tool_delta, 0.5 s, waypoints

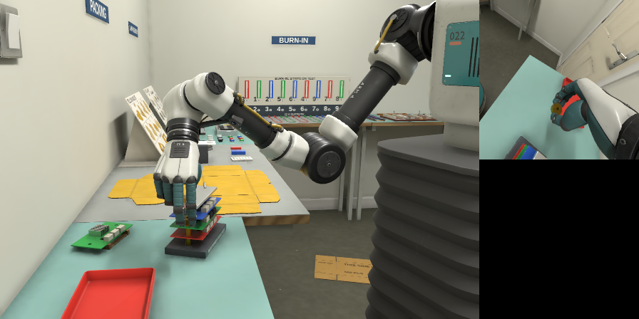R -93 270 715, 1 100 0, -3 0 -100, 19, tips 15 30 124, 24 62 125, 6 64 125, -10 43 56, -22 42 51. Base. Camera 1190, 0 22 97, 100 0 0

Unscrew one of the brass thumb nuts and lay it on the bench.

R500523588501499522486t501512497i499495498m500495498r500500500l500500500 B500500500
